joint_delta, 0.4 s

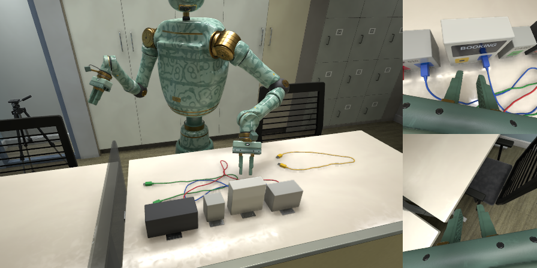R joints 15 14 -3 132 56 -126 57, 466 -262 272, 63 0 -77, 0 -100 0, 27. L joints -36 44 17 117 32 -60 64, 318 511 105, 54 31 -79, 48 -88 -1, 26. Torso joints 394. Base. Camera 1019 817 685, -70 -53 -48, -60 80 0

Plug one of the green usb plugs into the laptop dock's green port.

R500500500500501500500500 L654546351488543463448500 B500500500
